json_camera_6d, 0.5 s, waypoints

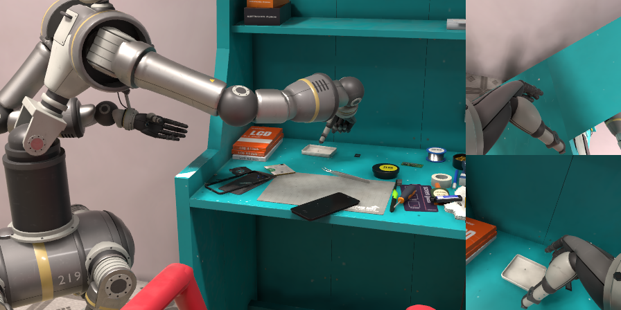R 260 -55 1912, -36 80 49, 45 -31 83, 60, tips 13 -11 103, 12 87 104, 5 37 62, -8 34 55, -18 33 50. L -171 -86 1979, 73 17 -66, -64 -17 -75, 81, tips 13 10 103, 18 -89 104, 3 -89 105, -11 -90 102, -24 -88 86. Camera 1407, -3 -94 -34
{"right": {"position": [0.260, -0.055, 1.912], "rotation": [-0.817, -0.519, 0.252, 0.454, -0.311, 0.835], "gripper": 0.060, "thumb": [0.013, -0.011, 0.103], "index": [0.012, 0.087, 0.104], "middle": [0.005, 0.037, 0.062], "ring": [-0.008, 0.034, 0.055], "little": [-0.018, 0.033, 0.050]}, "left": {"position": [-0.171, -0.086, 1.979], "rotation": [0.238, -0.971, 0.015, -0.640, -0.168, -0.750], "gripper": 0.081, "thumb": [0.013, 0.010, 0.103], "index": [0.018, -0.089, 0.104], "middle": [0.003, -0.089, 0.105], "ring": [-0.011, -0.090, 0.102], "little": [-0.024, -0.088, 0.086]}}

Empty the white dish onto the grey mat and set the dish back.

{"right": {"position": [0.260, -0.054, 1.914], "rotation": [-0.824, -0.513, 0.241, 0.441, -0.312, 0.842], "gripper": 0.060, "thumb": [0.013, -0.011, 0.103], "index": [0.012, 0.089, 0.104], "middle": [0.005, 0.037, 0.063], "ring": [-0.008, 0.034, 0.055], "little": [-0.018, 0.033, 0.049]}, "left": {"position": [-0.171, -0.086, 1.979], "rotation": [0.240, -0.971, 0.014, -0.639, -0.169, -0.751], "gripper": 0.081, "thumb": [0.013, 0.010, 0.103], "index": [0.018, -0.089, 0.104], "middle": [0.003, -0.089, 0.105], "ring": [-0.011, -0.090, 0.102], "little": [-0.024, -0.088, 0.086]}}
